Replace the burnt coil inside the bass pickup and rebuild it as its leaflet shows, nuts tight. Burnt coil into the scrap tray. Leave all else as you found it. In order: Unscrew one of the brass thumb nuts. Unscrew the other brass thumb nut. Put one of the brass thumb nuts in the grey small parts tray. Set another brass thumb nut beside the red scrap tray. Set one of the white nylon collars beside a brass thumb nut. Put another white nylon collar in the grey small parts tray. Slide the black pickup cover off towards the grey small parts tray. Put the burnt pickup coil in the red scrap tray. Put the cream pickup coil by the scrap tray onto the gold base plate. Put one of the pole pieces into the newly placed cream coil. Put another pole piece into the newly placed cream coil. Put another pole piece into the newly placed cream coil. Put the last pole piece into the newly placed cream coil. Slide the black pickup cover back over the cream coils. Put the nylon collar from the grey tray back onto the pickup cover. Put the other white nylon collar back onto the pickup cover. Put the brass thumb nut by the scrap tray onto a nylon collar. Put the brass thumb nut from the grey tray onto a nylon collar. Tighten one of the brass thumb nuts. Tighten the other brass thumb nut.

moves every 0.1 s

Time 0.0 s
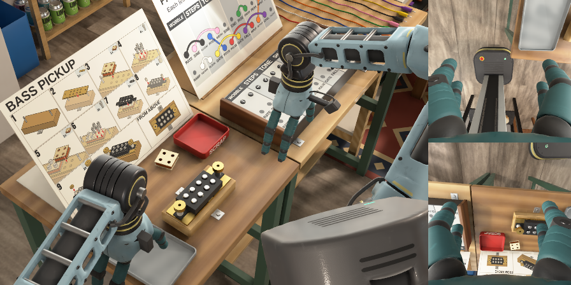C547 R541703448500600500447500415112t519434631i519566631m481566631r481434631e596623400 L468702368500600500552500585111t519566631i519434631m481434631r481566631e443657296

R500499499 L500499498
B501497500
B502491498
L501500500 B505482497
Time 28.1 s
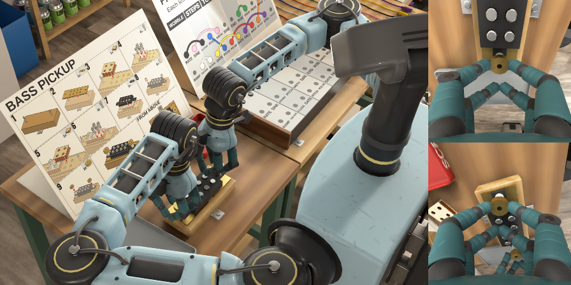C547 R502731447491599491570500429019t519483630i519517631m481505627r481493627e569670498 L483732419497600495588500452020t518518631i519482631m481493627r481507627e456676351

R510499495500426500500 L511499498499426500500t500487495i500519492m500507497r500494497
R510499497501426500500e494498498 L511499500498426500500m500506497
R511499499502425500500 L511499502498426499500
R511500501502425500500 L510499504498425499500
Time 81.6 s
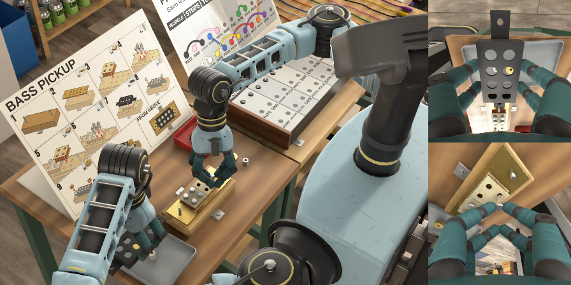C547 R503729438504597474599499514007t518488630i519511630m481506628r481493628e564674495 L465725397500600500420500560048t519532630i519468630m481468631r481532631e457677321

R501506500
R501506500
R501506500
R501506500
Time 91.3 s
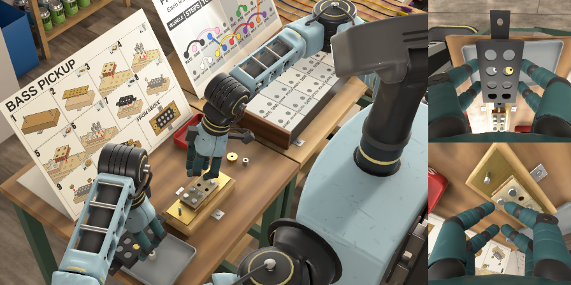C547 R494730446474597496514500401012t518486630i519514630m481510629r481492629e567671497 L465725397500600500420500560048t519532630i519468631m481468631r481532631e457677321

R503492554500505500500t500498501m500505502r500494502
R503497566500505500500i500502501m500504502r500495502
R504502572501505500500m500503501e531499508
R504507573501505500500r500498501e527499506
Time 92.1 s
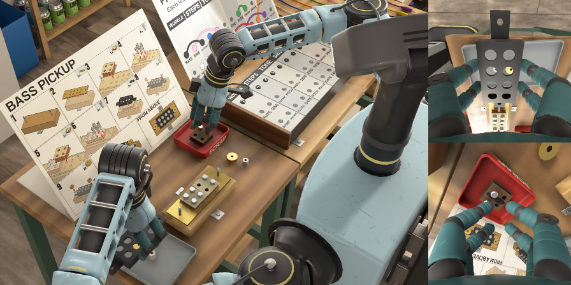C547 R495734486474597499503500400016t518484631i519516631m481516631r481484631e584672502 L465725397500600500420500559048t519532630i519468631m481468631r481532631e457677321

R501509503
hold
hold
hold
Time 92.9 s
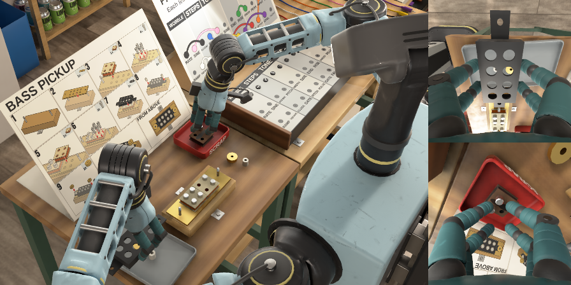C547 R495738487474597500502500400016t518484631i519516631m481516631r481484631e584673501 L465725397500600500420500560048t519532630i519468631m481468631r481532631e457677321

R501510499
hold
hold
hold
Rt500505500i500495500m500495500r500505500
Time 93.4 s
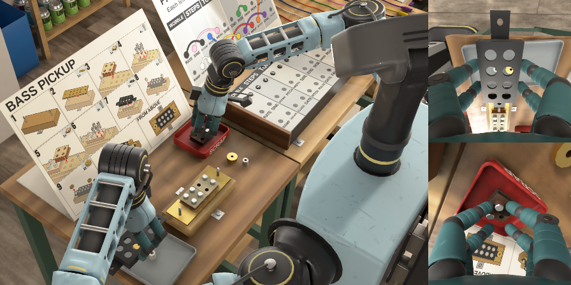C547 R495741487474597500502500400016t518484631i519516631m481516631r481484631e584674501 L465725397500600500420500560048t519532630i519468631m481468631r481532631e457677321

Rt500503499i500495499m500496499r500504499
Rt500504500i500496500m500496500r500504500
Rt500503499i500495498m500496499r500504499
Rt500506498i500491496m500492497r500508497
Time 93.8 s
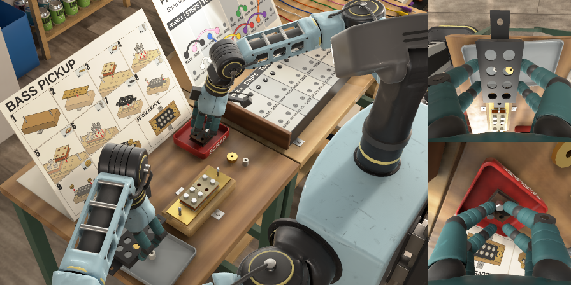C547 R495741487474597500502500400009t518488631i519513631m481511631r481489631e584674501 L465725397500600500420500560048t519532630i519468631m481468631r481532631e457677321

Rt500509496i500487494m500489495r500511495
hold
R501495500i500487495m500493497r500507497
R501490500
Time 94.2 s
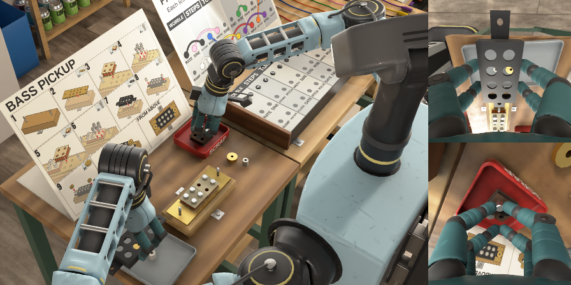C547 R496740487474597500502500400007t518489630i519512630m481506628r481494628e584674501 L465725397500600500420500560048t519532630i519468631m481468631r481532631e457677321

R500485500
R500481499
R501477499
R501474497
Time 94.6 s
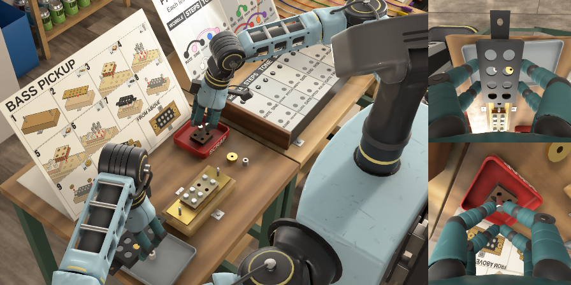C547 R495734487474597500502500400007t518489630i519512631m481506628r481494629e584672502 L465725397500600500420500560048t519532630i519468631m481468631r481532631e457677321

R499474483500498500500
R496475465500497500500
R494480445500495500500e478491497
R493486430499495500500e470493494
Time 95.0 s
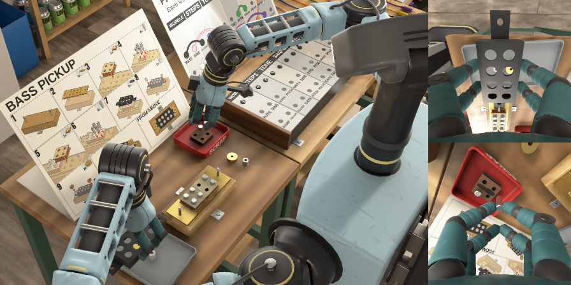C547 R494726477474597499505501400007t518489630i519512631m481506628r481494629e581669501 L465725397500600500420500560048t519532630i519468631m481468631r481532631e457677321

R492492422499495500500e461495490
R493496420499495500500e456497486
R493500426500494500500e455498483
R495504437500495500500
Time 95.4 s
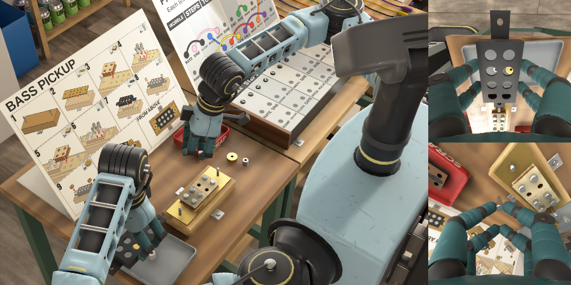C547 R492724451475597498511501401007t518489630i519512631m481506628r481494629e567668497 L465725397500600500420500560048t519532630i519468631m481468631r481532631e457677321

R497509459499496500500
R500512480
R501510494
hold
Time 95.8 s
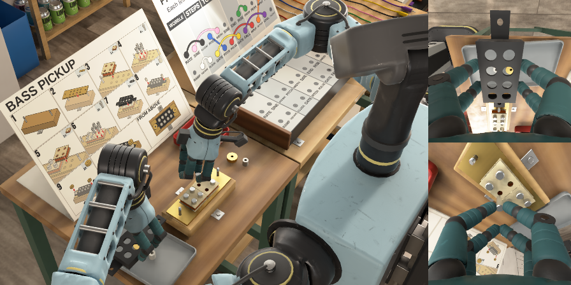C547 R491728440475597496514500401007t518489630i519512631m481506628r481494629e561669494 L465725397500600500420500560048t519532630i519468631m481468631r481532631e457677321

hold
hold
hold
hold
R503500499
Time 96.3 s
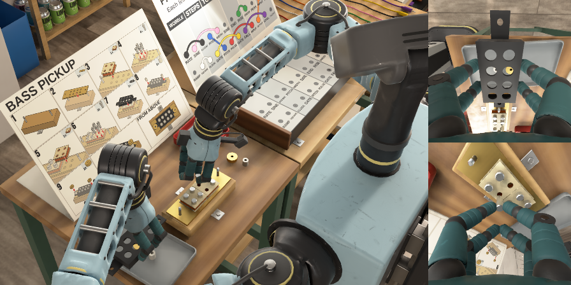C547 R491728440475597496514500401007t518489630i519512631m481506628r481494629e561670494 L465725397500600500420500560048t519532630i519468631m481468631r481532631e457677321

R503501499
R503502499
R502503500
R502504500
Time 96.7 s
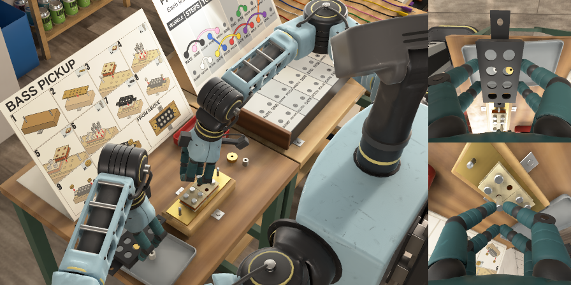C547 R491729440475597496514500401007t518489630i519512631m481506628r481494629e561670494 L465725397500600500420500560048t519532630i519468631m481468631r481532631e457677321

R501505500
R501505500
R500505500
R500506500
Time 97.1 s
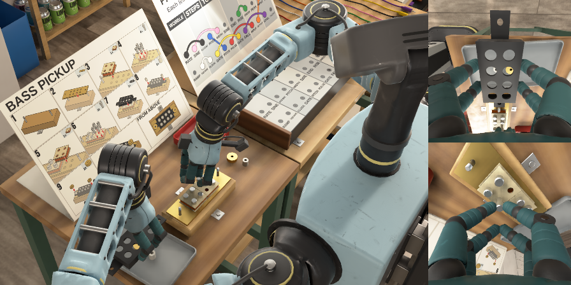C547 R491731440475597496514500401007t518489630i519512631m481506628r481494629e561671494 L465725397500600500420500560048t519532630i519468631m481468631r481532631e457677321

R501506500
R501506500
R501505500
hold
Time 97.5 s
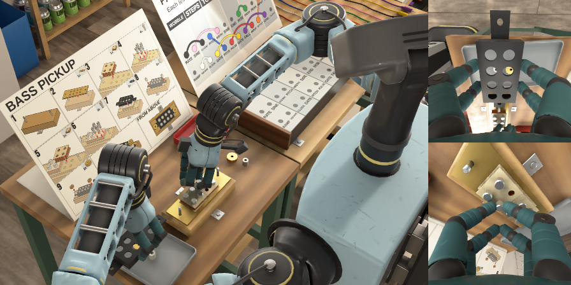C547 R491733440475597496514500401007t518489630i519512631m481506628r481494629e561672494 L465725397500600500420500560048t519532630i519468631m481468631r481532631e457677321

hold
hold
Rt500506498i500490496m500495498r500505498
Rt500502499i500497499m500498499r500502499
Rt500499500i500501500m500501500r500499500
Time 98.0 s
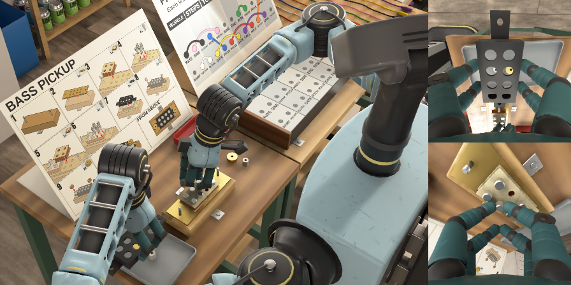C547 R491733440475597496514500401008t518488631i519512631m481506629r481493629e561672494 L465725397500600500420500560048t519532630i519468631m481468631r481532631e457677321

R501498500t500497500i500503500m500503500r500497500
R502492500i500503500
R502485502500498501500m500502500r500498500
R502484513500486501500m500503501r500497501
